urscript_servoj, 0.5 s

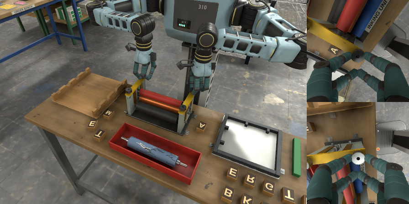R joints 85 38 -82 115 -91 96 82, 403 -96 962, -1 0 -100, -99 10 1, 19, tips 18 -17 131, 19 19 131, -19 5 127, -19 -6 127. L joints 83 47 -79 122 -91 97 -73, 386 131 962, 0 0 -100, -85 -53 0, 19, tips 19 17 131, 19 -18 131, -19 -6 127, -19 5 126. Torso joints 679. Base. Camera 1025 273 1469, -65 -35 -67, -46 89 -1
servoj([1.4922, 0.6687, -1.4358, 2.0079, -1.5865, 1.6741, 1.4355]) # right
rq_move(211) # right
set_thumb([0.018, -0.017, 0.131]) # right
set_index([0.019, 0.019, 0.131]) # right
set_middle([-0.019, 0.005, 0.127]) # right
set_ring([-0.019, -0.006, 0.127]) # right
servoj([1.4424, 0.8135, -1.3828, 2.1344, -1.5952, 1.6936, -1.2742]) # left
rq_move(211) # left
set_thumb([0.019, 0.017, 0.131]) # left
set_index([0.019, -0.018, 0.131]) # left
set_middle([-0.019, -0.006, 0.127]) # left
set_ring([-0.019, 0.005, 0.126]) # left
set_torso([0.679])
set_base([0.000, 0.000, 0.0000])

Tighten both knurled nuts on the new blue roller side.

servoj([1.5096, 0.6986, -1.4483, 1.9730, -1.5851, 1.6643, 2.6094]) # right
rq_move(245) # right
set_thumb([0.019, 0.000, 0.124]) # right
set_index([0.019, -0.006, 0.120]) # right
set_middle([-0.019, -0.005, 0.121]) # right
set_ring([-0.019, 0.004, 0.121]) # right
servoj([1.4748, 0.7726, -1.4118, 2.0370, -1.5883, 1.6877, -2.5573]) # left
rq_move(245) # left
set_thumb([0.019, 0.000, 0.124]) # left
set_index([0.019, 0.007, 0.120]) # left
set_middle([-0.019, 0.006, 0.121]) # left
set_ring([-0.019, -0.006, 0.120]) # left
